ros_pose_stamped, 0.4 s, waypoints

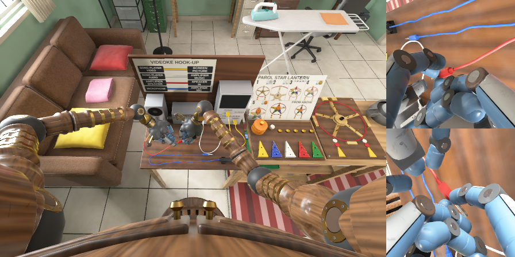R 553 62 80, -18 41 -89, 36 -82 -45, 0, tips 0 23 144, 10 0 175, 0 -25 102, -10 0 175. L 529 119 98, -21 -58 -79, -56 73 -39, 0, tips 0 -22 147, 22 0 179, 0 24 103, -23 -1 179. Base. Head 0 60. Camera 102 3 1009, 49 0 -87, 0 -100 0
right_pose: {position: {x: 0.5527, y: 0.0617, z: 0.0803}, orientation: {x: -0.952, y: -0.200, z: 0.044, w: 0.226}}
right_gripper: {position: 0.0000}
right_thumb: {thumb_x: 0.0000, thumb_y: 0.0226, thumb_z: 0.1439}
right_index: {index_x: 0.0104, index_y: 0.0002, index_z: 0.1751}
right_middle: {middle_x: 0.0000, middle_y: -0.0247, middle_z: 0.1018}
right_ring: {ring_x: -0.0102, ring_y: 0.0002, ring_z: 0.1750}
left_pose: {position: {x: 0.5290, y: 0.1192, z: 0.0978}, orientation: {x: 0.249, y: -0.912, z: 0.267, w: 0.190}}
left_gripper: {position: 0.0000}
left_thumb: {thumb_x: 0.0000, thumb_y: -0.0220, thumb_z: 0.1469}
left_index: {index_x: 0.0223, index_y: -0.0003, index_z: 0.1787}
left_middle: {middle_x: 0.0000, middle_y: 0.0242, middle_z: 0.1029}
left_ring: {ring_x: -0.0226, ring_y: -0.0005, ring_z: 0.1789}
base: {forward: 0.0000, left: 0.0000, turn_left: 0.000}
head: {pan: 0.000, tilt: 1.051}

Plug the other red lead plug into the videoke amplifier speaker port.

right_pose: {position: {x: 0.5538, y: 0.0610, z: 0.0786}, orientation: {x: -0.952, y: -0.199, z: 0.049, w: 0.226}}
right_thumb: {thumb_x: 0.0000, thumb_y: 0.0282, thumb_z: 0.1358}
right_index: {index_x: -0.0056, index_y: 0.0007, index_z: 0.1641}
right_middle: {middle_x: 0.0000, middle_y: -0.0248, middle_z: 0.1101}
right_ring: {ring_x: 0.0057, ring_y: -0.0002, ring_z: 0.1641}
left_pose: {position: {x: 0.5305, y: 0.1177, z: 0.0963}, orientation: {x: 0.249, y: -0.912, z: 0.266, w: 0.190}}
left_thumb: {thumb_x: 0.0000, thumb_y: -0.0280, thumb_z: 0.1381}
left_index: {index_x: 0.0223, index_y: -0.0010, index_z: 0.1786}
left_middle: {middle_x: 0.0000, middle_y: 0.0255, middle_z: 0.1113}
left_ring: {ring_x: -0.0234, ring_y: -0.0004, ring_z: 0.1790}
base: {forward: 0.0000, left: -0.0001, turn_left: 0.000}
head: {pan: 0.003, tilt: 1.050}
